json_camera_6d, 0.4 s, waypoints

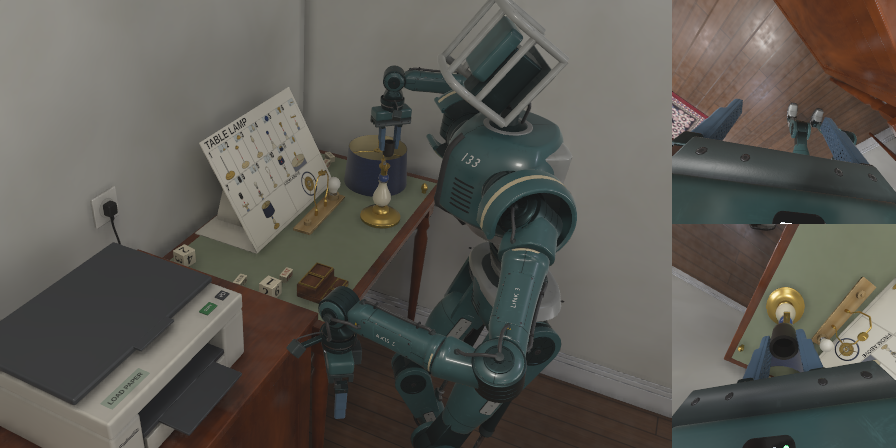R 158 -236 2058, -3 84 54, -95 15 -28, 34. L -1 328 1361, -4 85 53, -13 -53 84, 110. Base. Camera 1885, 4 -84 -54
{"right": {"position": [0.158, -0.236, 2.058], "rotation": [0.318, 0.521, -0.792, -0.947, 0.145, -0.285], "gripper": 0.034}, "left": {"position": [-0.001, 0.328, 1.361], "rotation": [-0.990, 0.041, -0.133, -0.134, -0.530, 0.837], "gripper": 0.110}, "base": [0.000, 0.000, 0.000]}

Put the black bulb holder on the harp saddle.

{"right": {"position": [0.157, -0.232, 2.063], "rotation": [0.320, 0.522, -0.791, -0.947, 0.146, -0.286], "gripper": 0.029}, "left": {"position": [-0.001, 0.328, 1.361], "rotation": [-0.990, 0.040, -0.133, -0.134, -0.535, 0.834], "gripper": 0.110}, "base": [0.000, 0.000, 0.000]}
